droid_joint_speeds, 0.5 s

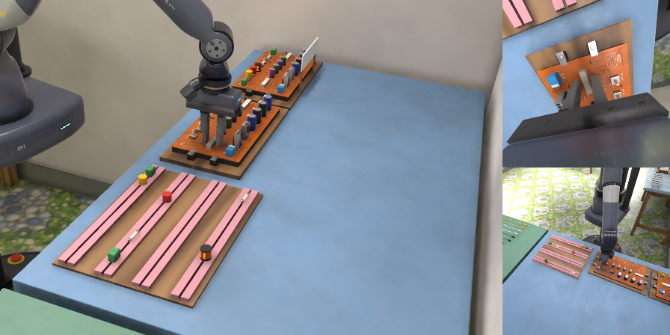R joints -34 49 87 0 44 -67, 447 262 38, 0 -1 -100, -98 -20 0, 23. Torso joints 514. Base. Camera 1107 -740 696, -41 75 -52, 85 52 6

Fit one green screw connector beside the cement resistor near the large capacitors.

[0.01, -0.11, 0.02, 0.00, 0.09, -0.01, 0.77, 0.000, 0.000, 0.000, 0.000]
